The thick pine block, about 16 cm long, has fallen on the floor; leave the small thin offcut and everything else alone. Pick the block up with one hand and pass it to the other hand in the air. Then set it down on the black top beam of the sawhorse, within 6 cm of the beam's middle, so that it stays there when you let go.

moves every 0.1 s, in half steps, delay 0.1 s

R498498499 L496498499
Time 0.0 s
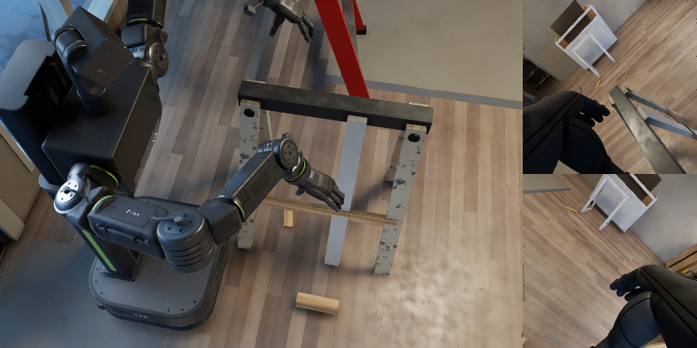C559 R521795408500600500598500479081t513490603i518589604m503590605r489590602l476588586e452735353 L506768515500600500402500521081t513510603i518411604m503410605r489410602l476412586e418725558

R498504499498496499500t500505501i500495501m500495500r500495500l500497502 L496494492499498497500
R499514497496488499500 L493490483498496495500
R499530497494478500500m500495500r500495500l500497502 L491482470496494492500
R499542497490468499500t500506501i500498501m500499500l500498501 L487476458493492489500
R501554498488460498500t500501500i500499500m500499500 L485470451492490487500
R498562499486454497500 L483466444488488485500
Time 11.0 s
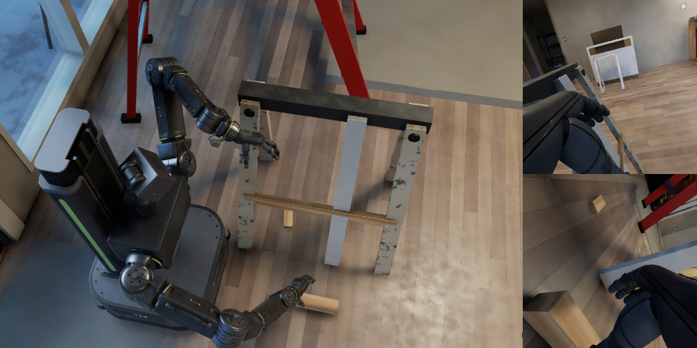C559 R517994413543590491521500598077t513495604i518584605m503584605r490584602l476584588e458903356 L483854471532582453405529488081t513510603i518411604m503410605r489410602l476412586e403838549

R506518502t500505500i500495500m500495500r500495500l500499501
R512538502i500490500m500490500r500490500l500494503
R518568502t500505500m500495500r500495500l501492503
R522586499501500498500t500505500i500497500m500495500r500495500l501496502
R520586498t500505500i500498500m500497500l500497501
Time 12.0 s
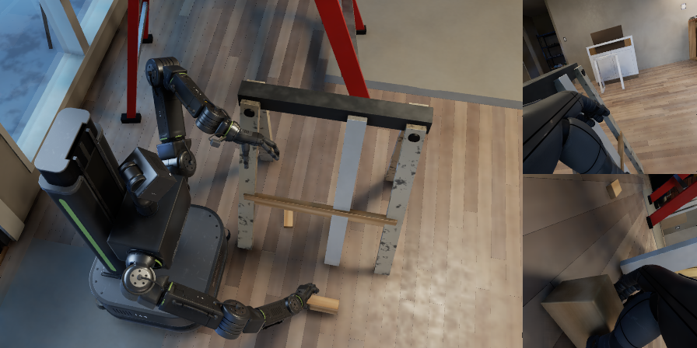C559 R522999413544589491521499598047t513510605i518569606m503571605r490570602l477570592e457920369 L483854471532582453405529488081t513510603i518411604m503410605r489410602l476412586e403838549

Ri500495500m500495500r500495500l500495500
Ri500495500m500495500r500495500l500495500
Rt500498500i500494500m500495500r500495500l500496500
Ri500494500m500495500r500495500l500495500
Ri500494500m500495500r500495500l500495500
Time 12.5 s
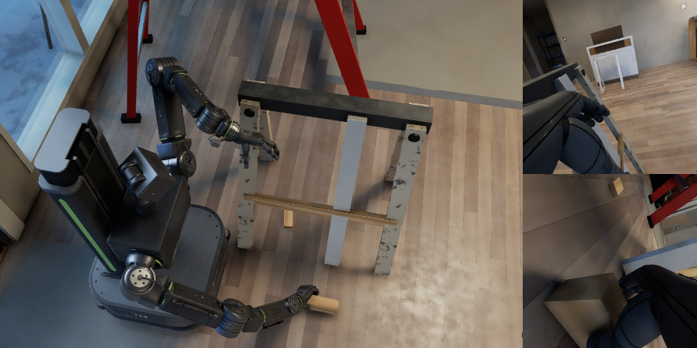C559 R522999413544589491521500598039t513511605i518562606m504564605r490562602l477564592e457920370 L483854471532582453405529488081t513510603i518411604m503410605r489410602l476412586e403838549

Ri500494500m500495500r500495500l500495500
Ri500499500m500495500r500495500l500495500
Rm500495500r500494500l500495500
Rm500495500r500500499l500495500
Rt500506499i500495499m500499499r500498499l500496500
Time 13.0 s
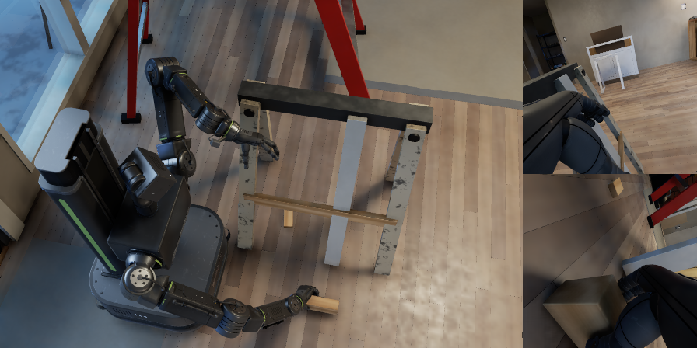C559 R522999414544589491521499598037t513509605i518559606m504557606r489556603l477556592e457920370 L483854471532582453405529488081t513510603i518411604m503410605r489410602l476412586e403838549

Rt501521496i500488497m500497498r500497499
Rt503535491i499482494m500493497
Rt503539488i499481493m500491497r500496499l501497499
Rr501495499
R500498500500500500500t503539487i500479492m501489496
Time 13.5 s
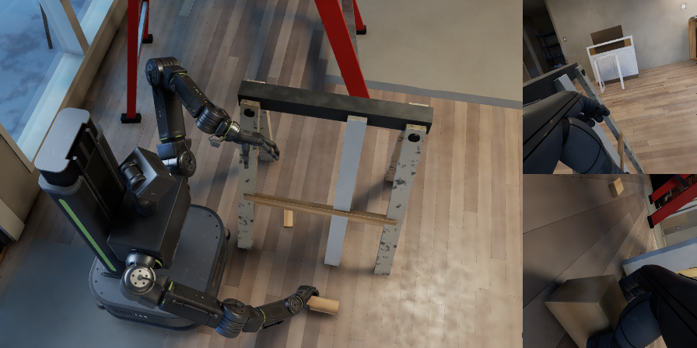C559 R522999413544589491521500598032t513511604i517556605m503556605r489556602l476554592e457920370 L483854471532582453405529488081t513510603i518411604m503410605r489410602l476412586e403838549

hold
Rr500495498l501498500
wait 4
R501502498
hold
hold
hold
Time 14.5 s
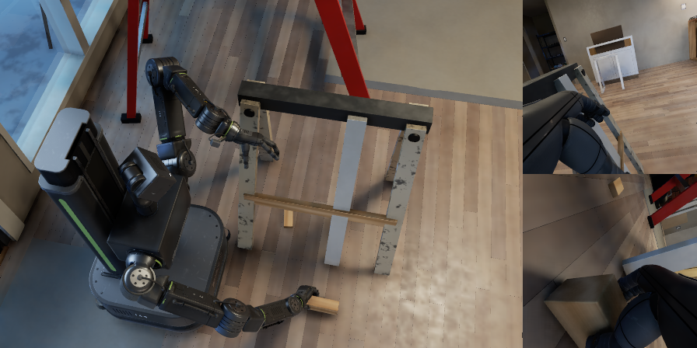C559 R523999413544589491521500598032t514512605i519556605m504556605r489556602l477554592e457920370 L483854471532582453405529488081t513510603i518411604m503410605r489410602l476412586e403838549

R498500499
R498496499e499498502 L498496499e499496502
R498488499e499490502 L498488499e499488502
R500478500e499480502 L498476499e499476502
R500464500t501539487m500490497l501497499e499468502 L498464499e500464500
R500452500e499456502 L498452499e502454501
R500440500e501444498 L498442499e502446501
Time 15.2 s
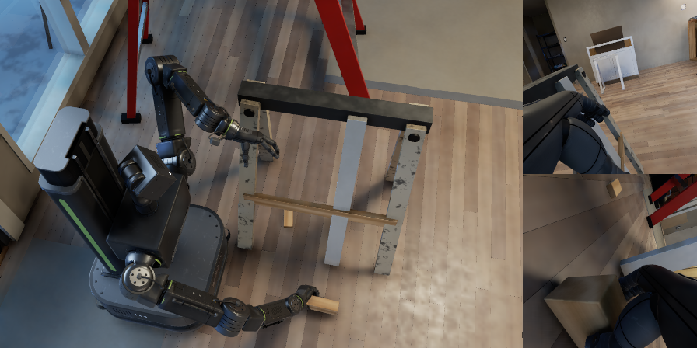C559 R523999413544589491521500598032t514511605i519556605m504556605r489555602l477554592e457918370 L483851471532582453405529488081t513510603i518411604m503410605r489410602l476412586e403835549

R500430500e503434492 L498434499e503442499
R500430500t500539486i498478492l500499500e503434492 L498434499e501442498
R500432500e502436494 L498434499e501442498
R499438502e501440498 L499438497e500442500
R500440500e501442498 L499440497e500444500
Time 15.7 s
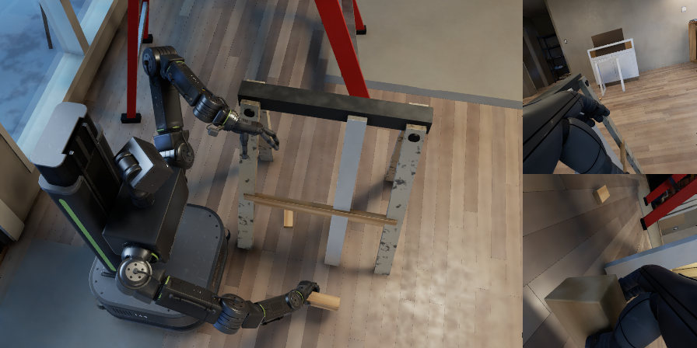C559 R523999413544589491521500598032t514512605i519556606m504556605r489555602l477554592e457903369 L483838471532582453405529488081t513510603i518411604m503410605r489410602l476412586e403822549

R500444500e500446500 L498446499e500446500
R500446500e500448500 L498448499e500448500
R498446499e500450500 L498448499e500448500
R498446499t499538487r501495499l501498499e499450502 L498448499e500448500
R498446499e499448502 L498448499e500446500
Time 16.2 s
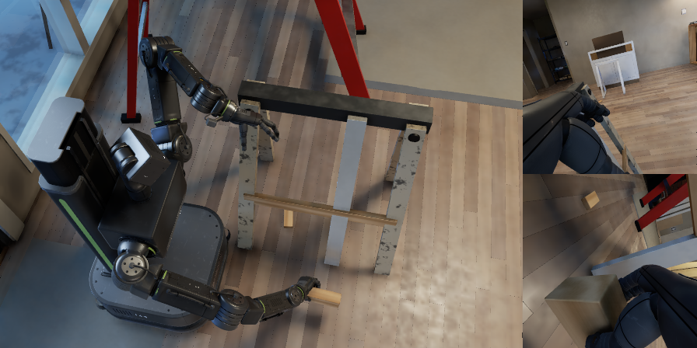C559 R523989413544589491521500598032t514512605i519556606m504556605r489555602l477554592e457895369 L483828471532582453405529488081t513510603i518411604m503410605r489410602l476412586e403814549

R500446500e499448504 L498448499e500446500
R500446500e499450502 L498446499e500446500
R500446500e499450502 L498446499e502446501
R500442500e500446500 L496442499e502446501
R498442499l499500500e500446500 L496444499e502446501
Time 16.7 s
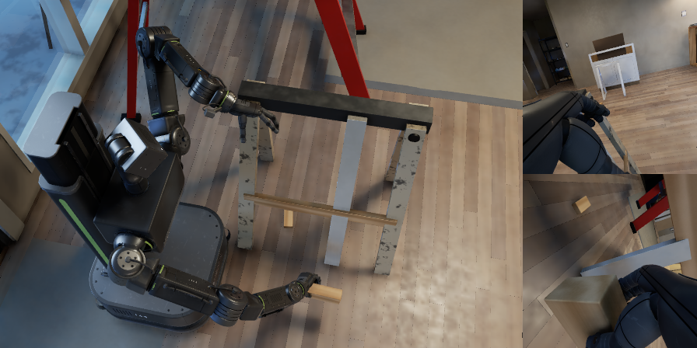C559 R523978413544589491521500598032t512512604i519556606m504556605r490556602l478554591e457884369 L483818471532582453405529488081t513510603i518411604m503410605r489410602l476412586e403803549

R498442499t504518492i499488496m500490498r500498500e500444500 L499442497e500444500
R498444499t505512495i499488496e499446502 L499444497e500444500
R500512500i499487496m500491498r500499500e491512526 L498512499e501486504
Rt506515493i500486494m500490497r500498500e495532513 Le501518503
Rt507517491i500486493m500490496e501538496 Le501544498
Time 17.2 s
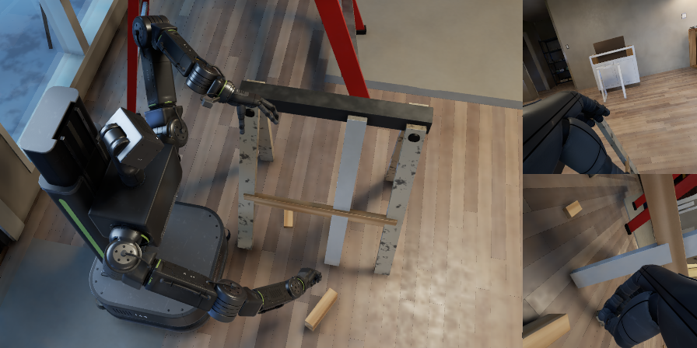C559 R523969413544589491521500598000t509540598i516539602m504545604r490550601l477554591e457874370 L483808470532582453405529488081t513510603i518411604m503410605r489410602l476412586e403793549

Rt507518491i499486494m500489496
Rt507519490m501489495r500498500
R501496498502504501500t505515493i500492497m501492497r500501500l500502501 L497494497
R505496498503510503500t503494502i502512504m500510501r499512503l499511502 L498494495496500499500
R510496497506518508500t501470505i503538505m498529502r499526503l498523500 L496490492494500500500
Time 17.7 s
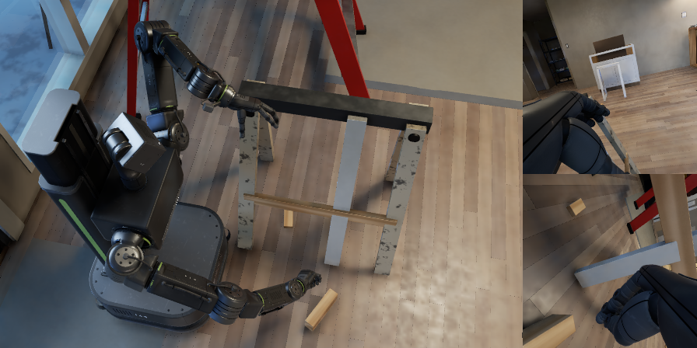C559 R523973413544589491521500598000t509540600i517536603m506544605r490548601l477554591e457879369 L483812471532582453405529488081t513510603i518411604m503410605r489410602l476412586e403798549

R515494494509526511500t501459504i503543503m499537500r500528501l500524497 L495486490489500501500
R517494493512534515500t502464503i502537499m500528500r500521500l500515497 L493482489487500500500
R518492491513540517500t501477499m500516498r500513498l501509496 L494482487487500500500
R520492492513544517500t502489499i500507498r500508499 L492480487485502501500
R520492490513546517500i499502499 L493480485485502501500
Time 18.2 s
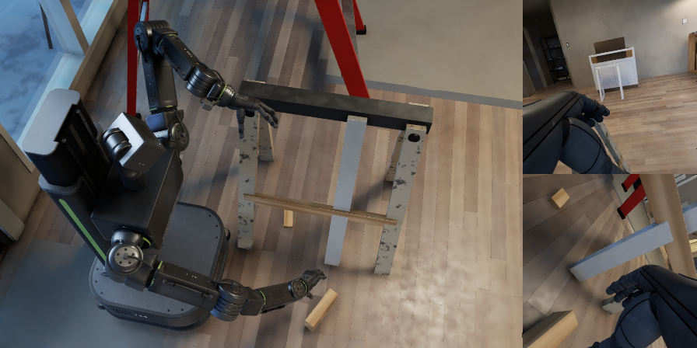C559 R525973412535593489538496592069t511499605i519582606m503580606r490579603l476580590e458878371 L482810469532579448405528486081t513510603i518411604m503410605r489410602l476412586e403798549

R520494490511546517500t501498500 L493480485484502503500
R518494489512546515500t501500501 L491480484486502504500
R517494489512548515500i499500500 L491482484486502504500
R516494491513548513500 L491482484486502504500
R516494491511548512500t500501500 L491484484486502504500
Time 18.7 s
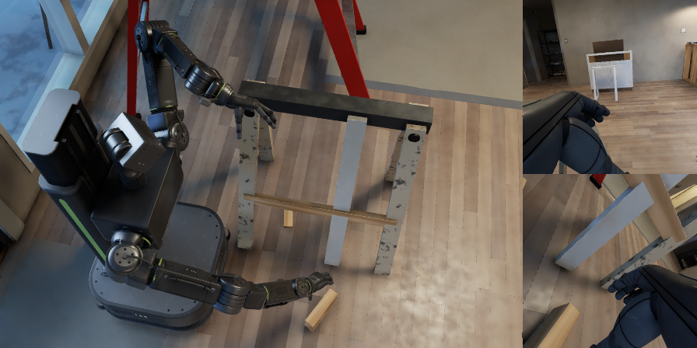C559 R529972410520597489566495575077t512494605i518584605m503583606r490584603l477581589e460877375 L481806466530574439405525484081t513510603i518411604m503410605r489410602l476412586e404798549

R514496490509548510500 L490484486485502506500
R513496487509548510500e493516496 L490486486485500506500
R510496489510548508500 L490488486487500508500
R509498486510548508500 L488488485487502508500
R508498488511548506500 L488488485487502508500
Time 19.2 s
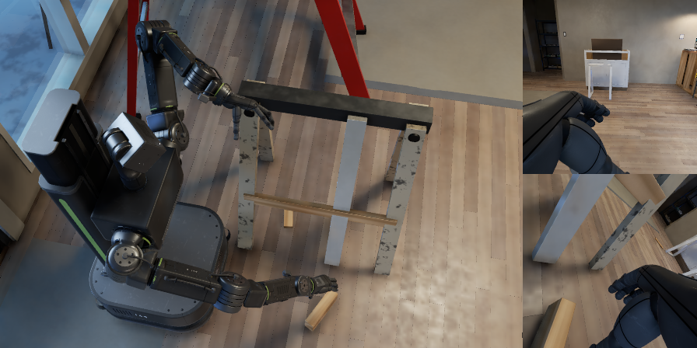C559 R531971408509599491587497549076t513495605i517584606m503583606r490584603l477582589e459878376 L480803463527569432404520482081t513510603i518411604m503410605r489410602l476412586e404798549

R509498486511550506500 L488490485487502508500
R506498487511550504500 L488492485489502509500
R505498487511550504500 L488492485488502511500
R502500488512548502500 L487494487490502511500
R502500488513548500500 L487494487490502511500
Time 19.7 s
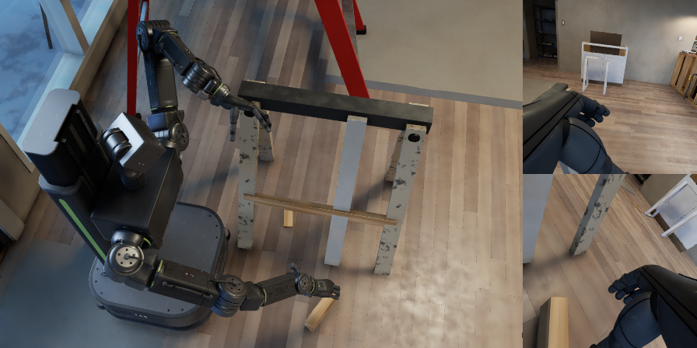C559 R533971406502600497599498517076t513495605i517584606m503583606r490584603l477582589e457882375 L478802460522564426402512482081t513510603i518411604m503410605r489410602l476412586e405798549

R500500487513548500500 L487496489490500511500
R500500487513550498500 L487496489490500511500
R496502486513550498500 L487496489492500512500
R494502487514548496500 L487498489492502512500
R494502487515548494500 L487498489492502512500
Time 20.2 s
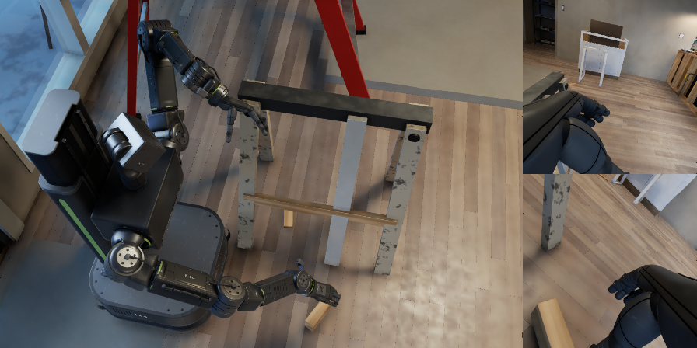C559 R533972404502600505598499483076t513495605i517584606m503583606r490584603l477582589e456884375 L475801458516560422402503482081t513510603i518411604m503410605r489410602l476412586e405798549

R492502487515546494500 L487498489492502512500
R490504486515548493500 L487500489494500513500
R490504486515544493500 L487500489494500513500
R489504488515540493500 L489502490494500513500
R491504490515534493500 L490502492494500511500
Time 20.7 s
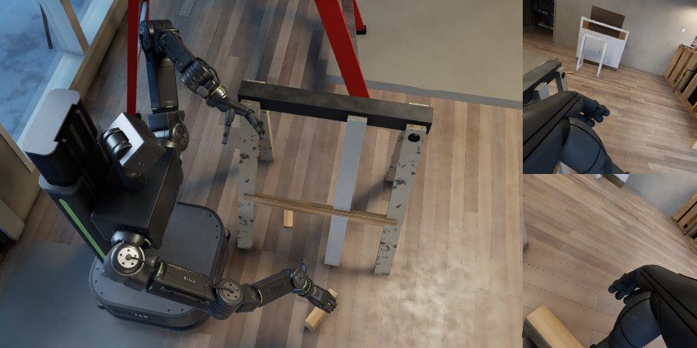C559 R532973402509599514588499452076t513495605i517584606m503583606r490584603l477582589e454887374 L473801455511557418402494483081t513510603i518411604m503410605r489410602l476412586e406797548

R492502493513526494500
R495500496508516496500 L495500496498500506500
R497500497
hold
L496498499
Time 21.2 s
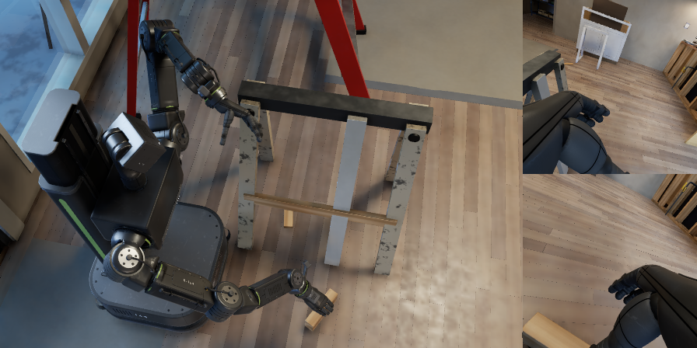C559 R531973400515597519578500437076t513495605i517584606m503583606r490584603l477582589e453888373 L472801454508555417402488483081t513510603i518411604m503410605r489410602l476412586e407797548

hold
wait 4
R498496499
hold
hold
R500498500
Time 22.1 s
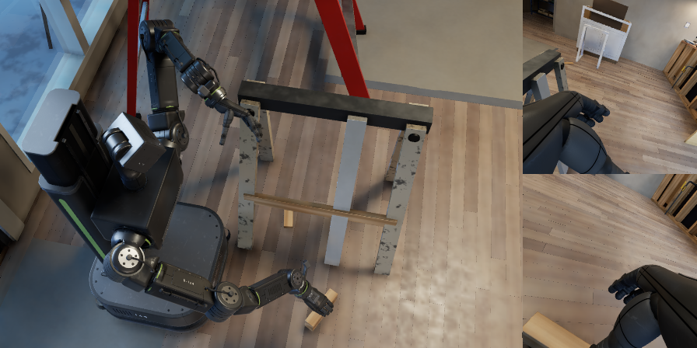C559 R530973400515597519578500437076t513495605i517584606m503583606r490584603l477582589e453888372 L472801454508555417402488483081t513510603i518411604m503410605r489410602l476412586e407797548

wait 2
L498500499
R498506499e501508503 L498508499e500508500
R498522499e501522503 L498522499e500522500
R500542500e501540504 L498542499e500540500
R500558500e499556508 L498558499e500554500
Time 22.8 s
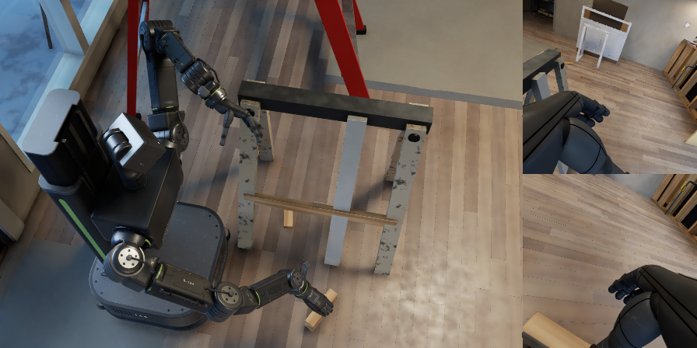C559 R530974400515597519578500437076t513495605i517584606m503583606r490584603l477582589e453889373 L472802454508555417402488483081t513510603i518411604m503410605r489410602l476412586e407798548

R500566500e499564510 L498568499e499560502
R498564499e497564508 L498564499e500560500
R498558499e499560504 L499558497e500556500
R500552500e500556500 L499552497e501554498
R500542500e503550492 L499544497e501552496
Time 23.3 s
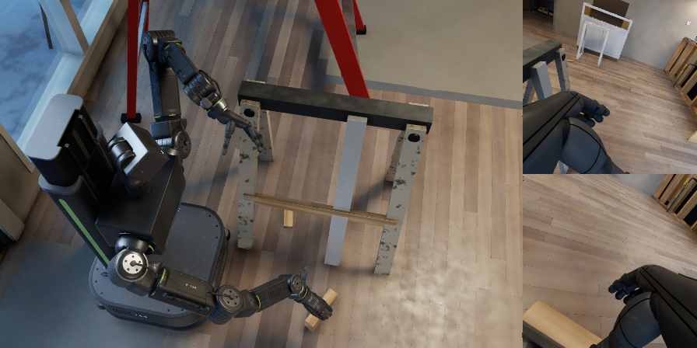C559 R530987400515597519578500437076t513495605i517584606m503583606r490584603l477582589e453901374 L472814455508555417402488483081t513510603i518411604m503410605r489410602l476412586e407809549

R500528500e503534491 L498528499e501540496
hold
hold
hold
hold
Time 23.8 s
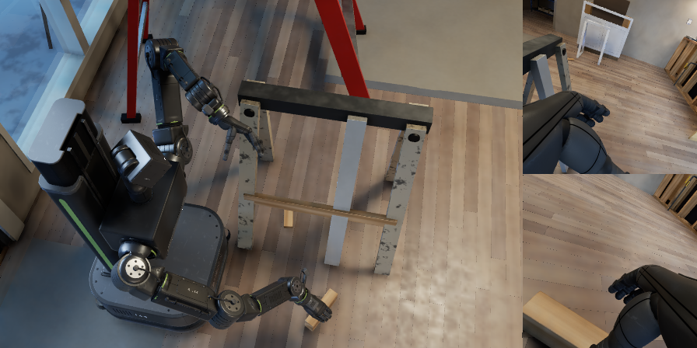C559 R530992400515597519578500437076t513495605i517584606m503583606r490584603l477582589e453907372 L472820454508555417402488483081t513510603i518411604m503410605r489410602l476412586e407816548

R500498500
L498504499
Re501506490 L498512499e502512501
Re502510482 L498522499e502522501
R498498499e505514474 L498530499e502532501
Re505516472 L498536499e500538500
Re506518470 L496542499e500544500
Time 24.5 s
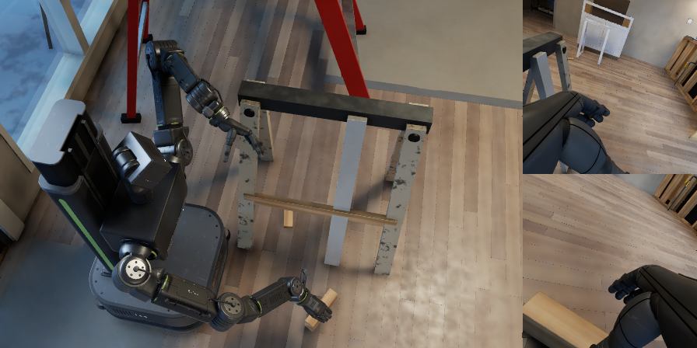C559 R530992400515597519578500437076t513495605i517584606m503583606r490584603l477582589e454908370 L472823454508555417402488483081t513510603i518411604m503410605r489410602l476412586e407819548

Re506520470 L496548499e500550500
Re506522470 L499552497e500552500
Re505522472 L499554497e500554500
Re505524474 L499554497e500554500
R500498500e505524474 L498554499e500556500
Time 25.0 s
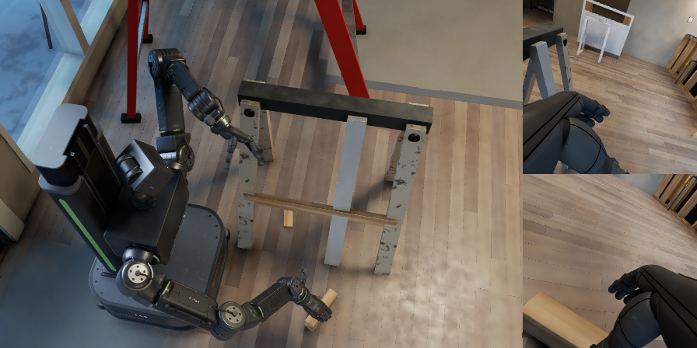C559 R530992400515597519578500437076t513495605i517584606m503583606r490584603l477582589e455912364 L472833454508555417402488483081t513510603i518411604m503410605r489410602l476412586e407828548

Re503524478 L498550499e500554500
Re505522480 L498546499e500550500
Re503520484 L498540499e500542500
R500500500e502516488 L498534499e500534500
Re501514492 L498526499e500526500
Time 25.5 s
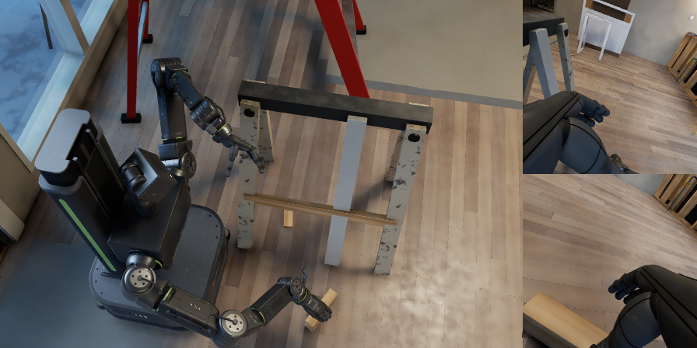C559 R530992400515597519578500437076t513495605i517584606m503583606r490584603l477582589e456917360 L472843454508555417402488483081t513510603i518411604m503410605r489410602l476412586e407839548

L498516499
hold
hold
hold
R497522501t500502500i500498500m500499500r500499500l500497501
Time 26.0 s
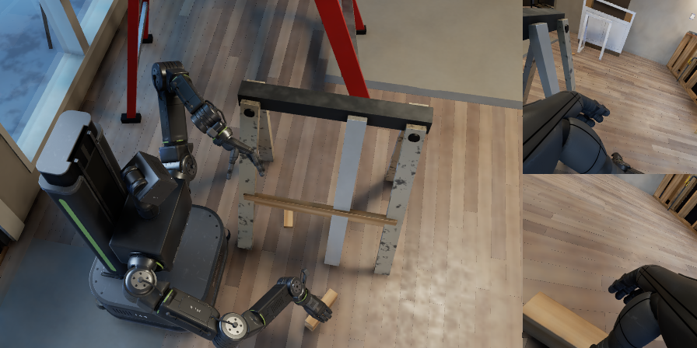C559 R530992400515597519578500437076t513495605i517584606m503583606r490584603l477582589e456918358 L472846454508555417402488483081t513510603i518411604m503410605r489410602l476412586e407842548

R499544502501502498500t500508500i500493500m500493500r500493500l500495502
R499576504t500505500i500496500m500501499r500495500l500499501
R502592505t500510501i500496501m500498500r500495500l499501500
R502594507t500500499i500499500m500498500r500500499l500499500
R502582505t500503500i500497500m500495500r500496500l500496501
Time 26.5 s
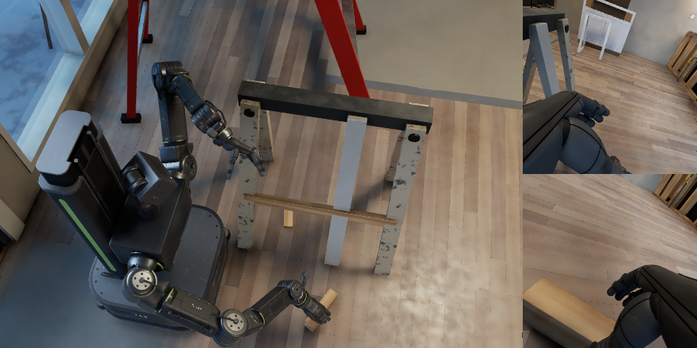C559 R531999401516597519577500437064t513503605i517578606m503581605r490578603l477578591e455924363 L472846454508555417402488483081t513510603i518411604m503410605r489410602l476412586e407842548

R501562503t500501499i500499499m500495500r500496500
R501544503t500504500i500498500m500495500r500495500l500494500
R501524503t500504500i500497500m500495500r500496500l500494500
R500512500t500505500i500496500m500495500r500495500l500495500
Rt500504500m500495500r500495500l500495500
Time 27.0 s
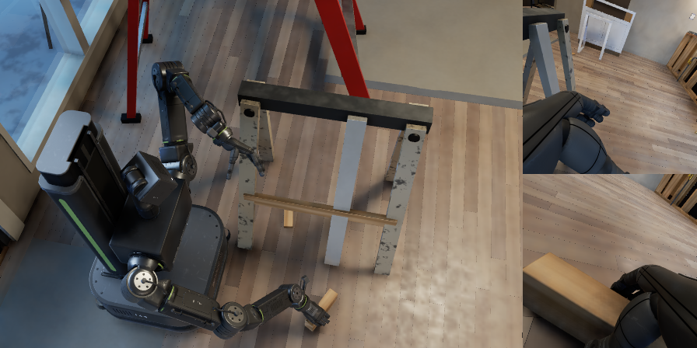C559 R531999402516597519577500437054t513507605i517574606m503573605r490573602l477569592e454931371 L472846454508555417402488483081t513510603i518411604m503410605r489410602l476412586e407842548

Rt500504500i500497500m500495500r500495500l500494500
Rt500504500i500496500m500495500r500495500
Rt500504500i500496500m500495500r500495500l500495500
Rt500504500i500496500m500495500r500495500l500495500
Rt500504500i500496500m500495500r500495500l499500500
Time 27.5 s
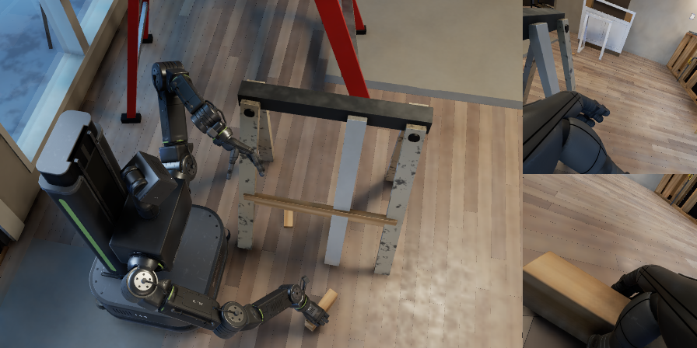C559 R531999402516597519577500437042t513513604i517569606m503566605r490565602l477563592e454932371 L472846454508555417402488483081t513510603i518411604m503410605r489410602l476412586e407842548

Rt500504500i500495500m500495500r500495500l500501500
Rt500499500i500495500m500495500r500495500
Ri500494500m500499500r500500499
Ri500494500r500501500
Ri500494500
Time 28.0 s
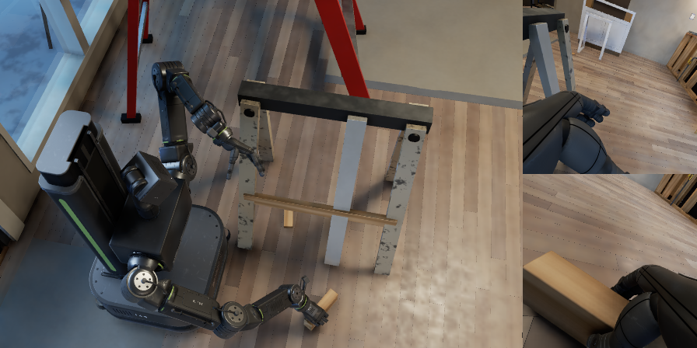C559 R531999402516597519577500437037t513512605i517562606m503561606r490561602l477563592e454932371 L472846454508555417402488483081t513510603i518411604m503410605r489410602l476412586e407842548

Rt500509499i500496499m500497499r500499500
Rt501524495i500489497m500493498r500497499l500499500
Rt503536488i500483494m500490496r500495499l500498500
Rt504537486i500481493m500489496
R500498500t504537486i499479493m500488496r500496499l500498500
Ri499479493r500495499l500498500
